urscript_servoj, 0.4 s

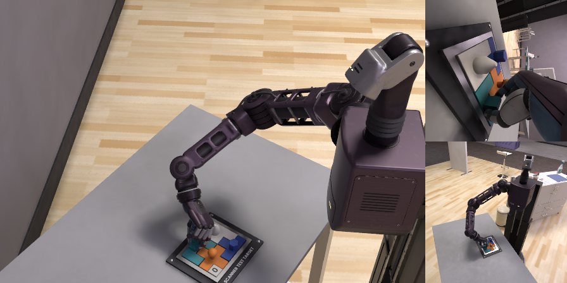R joints 50 38 -79 75 117 -66 -147, 429 -79 33, 26 50 -83, -88 47 1, 7, tips 13 26 104, 13 54 105, 6 38 53, -9 36 47, -18 35 43. Torso joints 797. Base. Camera 280 820 1282, 8 -72 -69, -99 -10 -1
servoj([0.8763, 0.6705, -1.3860, 1.3082, 2.0366, -1.1509, -2.5656])
rq_move(233)
set_thumb([0.013, 0.026, 0.104])
set_index([0.013, 0.054, 0.105])
set_middle([0.006, 0.038, 0.053])
set_ring([-0.009, 0.036, 0.047])
set_little([-0.018, 0.035, 0.043])
set_torso([0.797])
set_base([0.000, 0.000, 0.0000])

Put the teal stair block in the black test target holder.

servoj([0.8783, 0.6692, -1.3855, 1.3063, 2.0375, -1.1549, -2.5636])
rq_move(220)
set_thumb([0.013, 0.023, 0.104])
set_index([0.013, 0.058, 0.105])
set_ring([-0.009, 0.036, 0.046])
set_base([0.000, 0.000, -0.0002])
